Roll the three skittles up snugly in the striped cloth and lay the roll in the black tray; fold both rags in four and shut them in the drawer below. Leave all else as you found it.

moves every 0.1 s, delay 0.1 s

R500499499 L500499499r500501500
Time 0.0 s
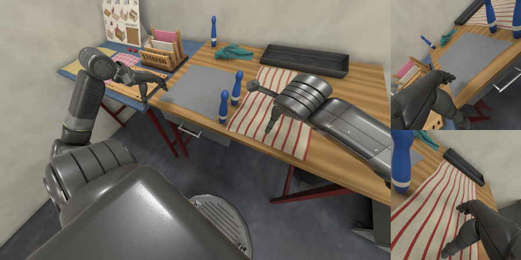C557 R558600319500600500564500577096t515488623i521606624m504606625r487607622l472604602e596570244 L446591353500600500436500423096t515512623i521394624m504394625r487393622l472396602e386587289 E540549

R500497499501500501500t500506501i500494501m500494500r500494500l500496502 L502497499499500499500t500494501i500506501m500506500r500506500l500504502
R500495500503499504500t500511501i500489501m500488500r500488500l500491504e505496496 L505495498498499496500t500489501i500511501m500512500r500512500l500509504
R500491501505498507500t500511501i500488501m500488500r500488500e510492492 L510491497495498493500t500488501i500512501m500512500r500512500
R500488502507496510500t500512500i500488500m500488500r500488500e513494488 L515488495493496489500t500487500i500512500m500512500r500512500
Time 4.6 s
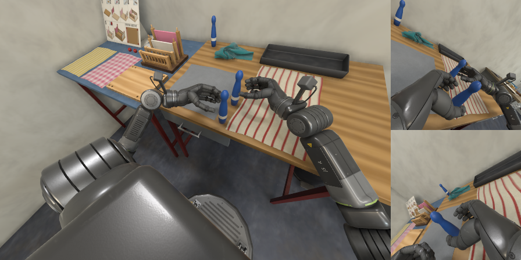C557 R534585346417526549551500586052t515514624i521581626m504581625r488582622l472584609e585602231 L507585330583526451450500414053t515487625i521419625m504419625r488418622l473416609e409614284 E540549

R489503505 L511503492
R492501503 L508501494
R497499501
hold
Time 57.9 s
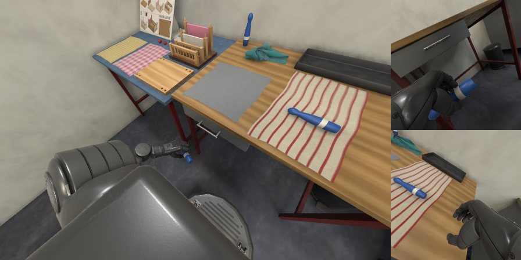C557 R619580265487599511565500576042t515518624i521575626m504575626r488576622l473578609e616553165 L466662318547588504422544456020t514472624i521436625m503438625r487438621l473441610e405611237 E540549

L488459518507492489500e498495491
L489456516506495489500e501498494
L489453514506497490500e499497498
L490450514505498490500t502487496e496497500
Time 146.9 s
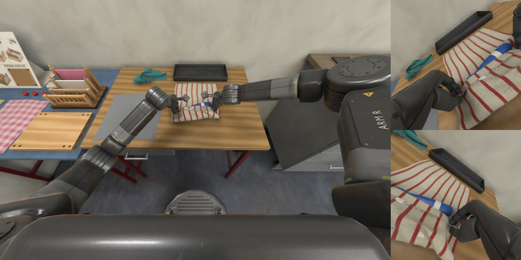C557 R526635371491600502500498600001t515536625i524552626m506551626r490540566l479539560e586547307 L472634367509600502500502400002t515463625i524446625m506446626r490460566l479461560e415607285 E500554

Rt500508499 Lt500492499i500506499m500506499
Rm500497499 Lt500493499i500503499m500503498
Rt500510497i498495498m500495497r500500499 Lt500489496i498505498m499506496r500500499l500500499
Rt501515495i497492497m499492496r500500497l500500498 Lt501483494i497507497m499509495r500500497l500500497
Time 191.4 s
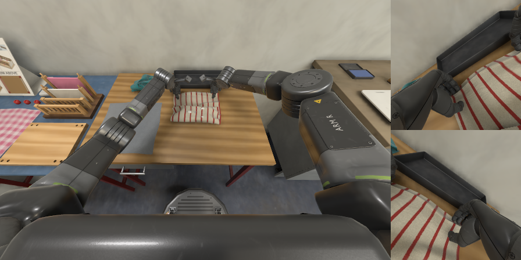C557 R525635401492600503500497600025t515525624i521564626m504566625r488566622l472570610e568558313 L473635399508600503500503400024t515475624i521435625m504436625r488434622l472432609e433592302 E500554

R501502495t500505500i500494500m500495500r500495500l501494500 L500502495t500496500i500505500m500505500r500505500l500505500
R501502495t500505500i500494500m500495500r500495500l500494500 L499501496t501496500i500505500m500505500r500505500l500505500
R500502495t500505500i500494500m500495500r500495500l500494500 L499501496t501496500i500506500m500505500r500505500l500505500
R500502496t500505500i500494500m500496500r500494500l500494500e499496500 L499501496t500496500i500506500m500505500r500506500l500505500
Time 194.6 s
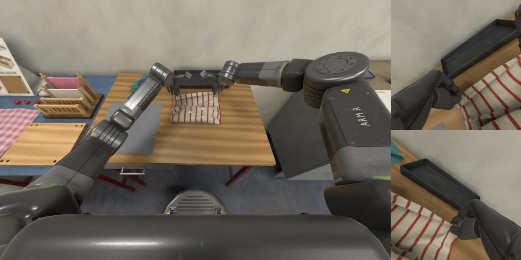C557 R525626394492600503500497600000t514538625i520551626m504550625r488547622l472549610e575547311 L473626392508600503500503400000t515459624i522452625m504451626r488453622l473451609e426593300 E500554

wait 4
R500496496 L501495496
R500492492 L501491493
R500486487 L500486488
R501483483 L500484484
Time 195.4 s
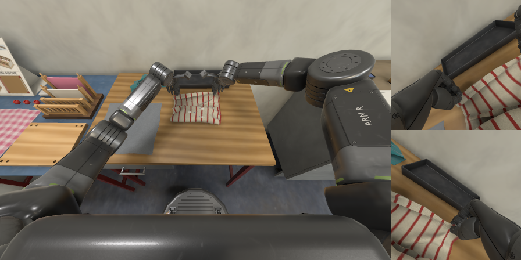C557 R525624392492600503500497600000t514538625i520551626m504550625r488547622l472549610e576546311 L473624390508600503500503400000t515459624i522452625m504451626r488453622l473451609e426593300 E500554

R501484479 L500484481
R500486477 L500486479
R500489475 L500489477
R500491474 L500492475
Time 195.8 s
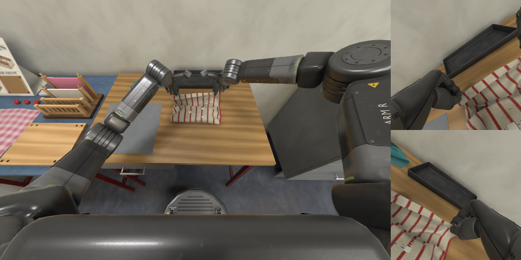C557 R525619385492600504500496600000t514538625i520551626m504550625r488547622l472549610e582541309 L473619384508600503500504400000t515459624i522452625m504451626r488453622l473451609e422594298 E500554

R500494472 L499493474
R500495472 L500495473
R500498472 L500498473
R500501472 L500502473e488507490
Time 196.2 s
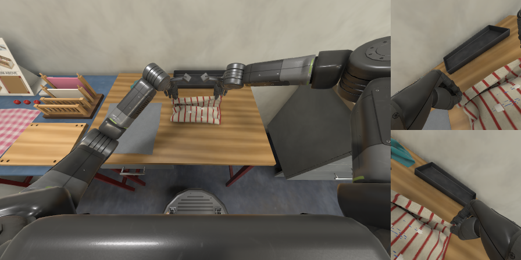C557 R525617375492600504500496600000t514538625i520551626m504550625r488547622l472549610e587538306 L473617374508600504500504400000t515459624i522452625m504451626r488453622l473451609e418597295 E500554

R500505473 L500505474
R500508473e506501497 L500508475
R500511474 L500510476
R500512476 L500512477
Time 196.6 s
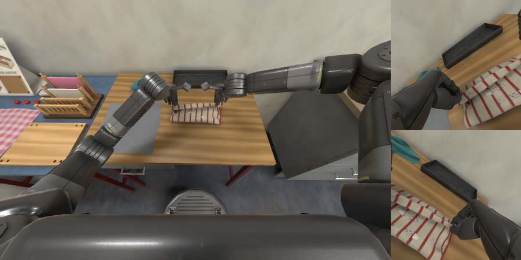C557 R525619365492600503500497600000t514538625i520551626m504550625r488547622l472549610e592538304 L473619364508600503500504400000t515459624i522452625m504451626r488453622l473451609e413600290 E500554

R499513479 L500513479
R500511482 L500512483
R500509487 L500509488
R500506491 L500506492
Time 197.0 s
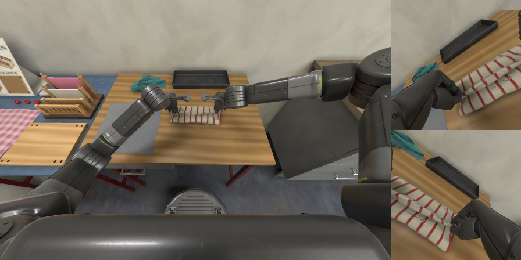C557 R525624357492600503500497600000t514538625i520551626m504550625r488547622l472549610e594540303 L473624357508600503500503400000t515459624i522452625m504451626r488453622l473451609e411604285 E500554

hold
R500501498
hold
R500499499
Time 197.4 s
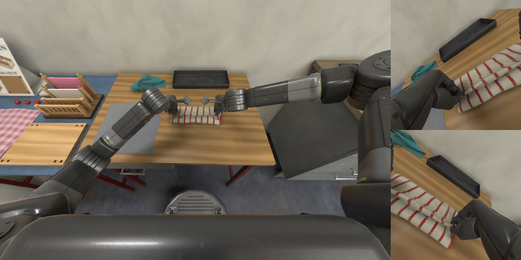C557 R525626356492600503500497600000t514538625i520551626m504550625r488547622l472549610e594541303 L473626356508600503500503400000t515459624i522452625m504451626r488453622l473451609e410605284 E500554

hold
R500499498 L500499498
R500499496 L501499496
R499499493 L501499493
R499499490 L501500491
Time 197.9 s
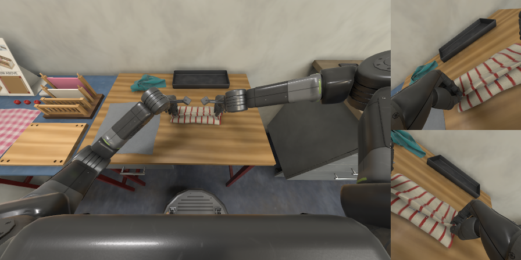C557 R525626355492600503500497600000t514538625i520551626m504550625r488547622l472549610e594541303 L473626355508600503500503400000t515459624i522452625m504451626r488453622l473451609e410605283 E500554

R499500488 L500500489
R499501486 L500501487
R500501486 L500501487
R500501486 L500502487
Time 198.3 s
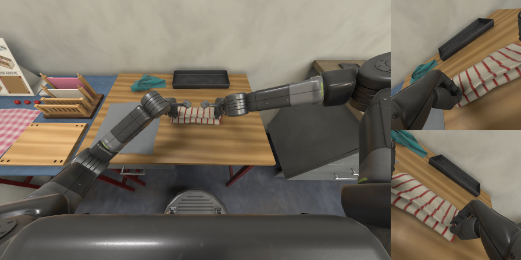C557 R524626351492600503500497600000t514538625i520551626m504550625r488547622l472549610e595542303 L473626351508600503500503400000t515459624i522452625m504451626r488453622l473451609e409606282 E500554

R500502487 L500502488
R500503488 L500503489
R500503491 L500502491
R500502493 L500502494
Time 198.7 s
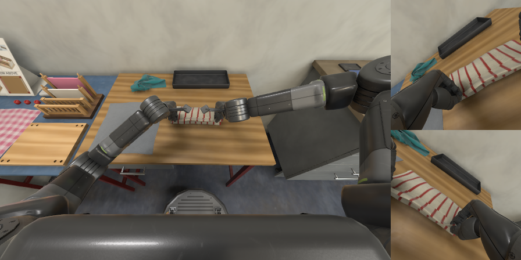C557 R525627346492600503500497600000t514538625i520551626m504550625r488547622l472549610e596543302 L473627347508600503500503400000t515459624i522452625m504451626r488453622l473451609e408608279 E500554

L500500496
hold
hold
hold
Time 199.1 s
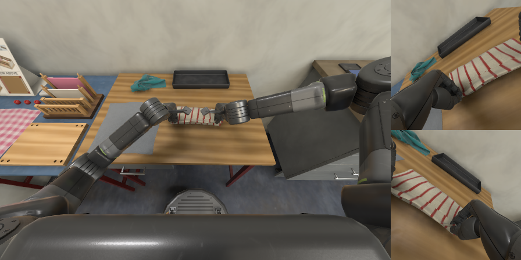C557 R525628345492600503500497600000t514538625i520551626m504550625r488547622l472549610e597544302 L473628346508600503500503400000t515459624i522452625m504451626r488453622l473451609e407608278 E500554

hold
R500499497 L500499498
R500499495 L500499495
R500500492 L500500492
R500501490 L500501490
R500502489 L500501489
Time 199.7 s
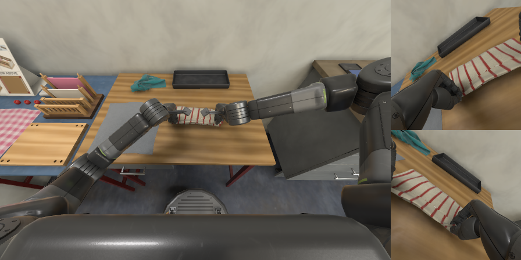C557 R525628344492600503500497600000t514538625i520551626m504550625r488547622l472549610e597544302 L473628345508600503500503400000t515459624i522452625m504451626r488453622l473451609e407608277 E500554

R500502489e500501500 L500502488
R500502489e500500500 L500503488
R500503490e498500501 L500503488
R499504490e501504500 L500504489
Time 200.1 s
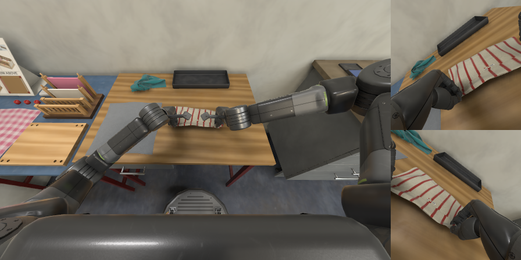C557 R525629340492600503500497600000t514538625i520551626m504550625r488547622l472549610e597544302 L473629341508600503500503400000t515459624i522452625m504451626r488453622l473451609e406610275 E500554

R500505490e500505500 L500505490
R500505491 L500505491
R500505492 L500505492t502486495
R500504494 L500505494
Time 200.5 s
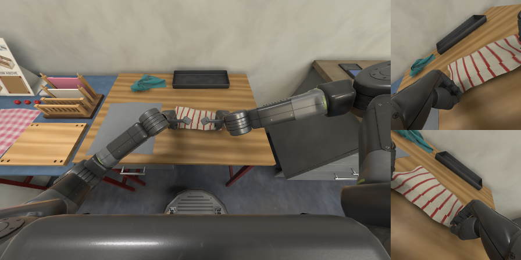C557 R525631337492600503500497600000t514538625i520551626m504550625r488547622l472549610e597546302 L473631337508600503500503400000t514458624i522452625m504453625r488453622l473451609e405611273 E500554

R500502496 L500503496
Lt502490496i498504498m500500498r500496500l500498500
Ll500496500
R500500499 Lt502489496i499505498
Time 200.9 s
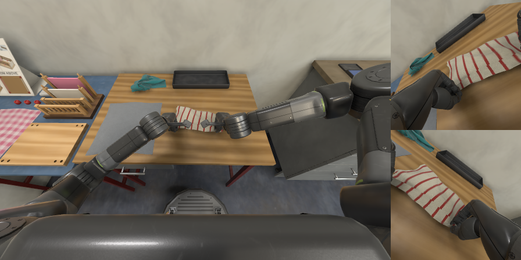C557 R524633335492600503500497600000t514538625i520551626m504550625r488547622l472549610e597547302 L473633336508600503500503400000t514458624i522451625m504453625r488452622l473451609e405611271 E500554

Lt502491497m500501499r500499500
Lt501498499i500502499m499500500
Lt501499499m499500500
L500499499t501499499i500501499m501500500
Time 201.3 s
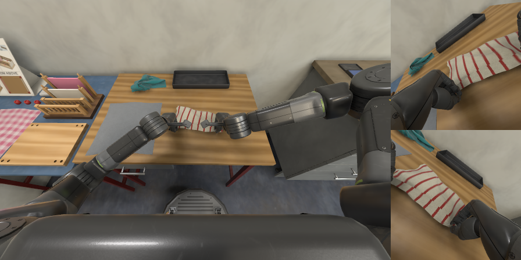C557 R524633335492600503500497600000t514538625i520551626m504550625r488547622l472549610e597547302 L473633336508600503500503400000t514458624i522450625m504450625r488449622l473447609e405611271 E500554

R500499496t502510496i501495498m500503500r499506500l499505500 L500500496t501503500i500496501m500495501r500495500l499495500
R500500493t501496498i501509500m500511500r499515501l499513501 L500500493t501512501i501491501m500489501r499486501l499488501
R500501491t501487499i500517500m500515500r500518500l500519500 L500501491t500518501i500483501m500485500r500483500l500484500
R500501491t501484500i500519500m500517501r500517500l501519499 L500501491i499489499m500484500r500489499l499487500
